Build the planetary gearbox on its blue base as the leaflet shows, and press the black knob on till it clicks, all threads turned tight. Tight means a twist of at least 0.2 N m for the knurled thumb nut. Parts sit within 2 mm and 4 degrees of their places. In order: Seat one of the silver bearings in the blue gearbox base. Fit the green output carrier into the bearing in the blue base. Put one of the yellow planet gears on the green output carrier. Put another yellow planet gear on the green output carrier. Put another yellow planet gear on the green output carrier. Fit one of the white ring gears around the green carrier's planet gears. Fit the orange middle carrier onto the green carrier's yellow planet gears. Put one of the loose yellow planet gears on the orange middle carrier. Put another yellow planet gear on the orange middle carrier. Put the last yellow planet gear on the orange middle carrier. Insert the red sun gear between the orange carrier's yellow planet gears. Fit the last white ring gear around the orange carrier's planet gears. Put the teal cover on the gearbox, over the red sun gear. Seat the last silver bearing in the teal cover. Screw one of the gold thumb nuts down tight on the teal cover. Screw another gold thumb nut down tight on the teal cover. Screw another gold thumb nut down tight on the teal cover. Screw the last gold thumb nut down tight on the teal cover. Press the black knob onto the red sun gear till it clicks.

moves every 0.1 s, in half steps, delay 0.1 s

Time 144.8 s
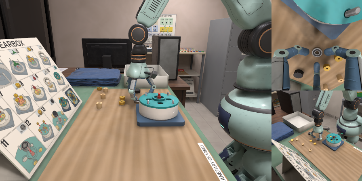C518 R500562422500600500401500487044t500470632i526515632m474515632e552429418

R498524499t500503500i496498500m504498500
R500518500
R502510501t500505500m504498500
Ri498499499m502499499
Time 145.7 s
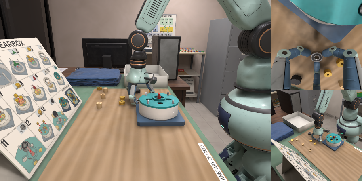C518 R500567422500600500401500487032t500475632i520512631m480512631e548432418

Rt500504499i494497498
hold
Rt500504498
hold
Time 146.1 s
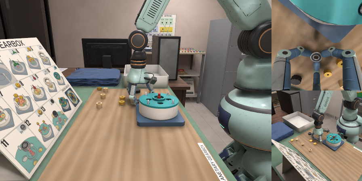C518 R500567422500600500401500487028t500477632i518510631m482510631e548432418

hold
R500494500
R500482500
R500466500
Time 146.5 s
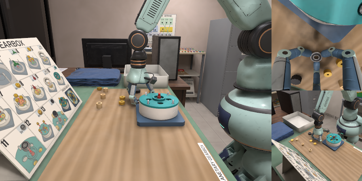C518 R500566422500600500401500487028t500477631i518511631m481510631e549432418

R502452496500502500500
R508434481500504500500
R516422465500506500500
R527424449500506500500
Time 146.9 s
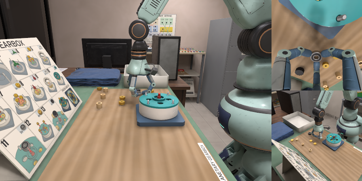C518 R501556420500600500401500488028t500477631i518511631m481510631e556426417

R536436435499508497500
R540450424499508497500
R541466418498508499500
R542484416498506499500
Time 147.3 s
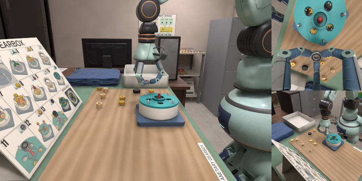C518 R508541407500600501400500494028t500477631i518511631m481510631e570418412

R540500424498506499500
R529516445t500503499i494496497
R516528470498504499500
R507522488
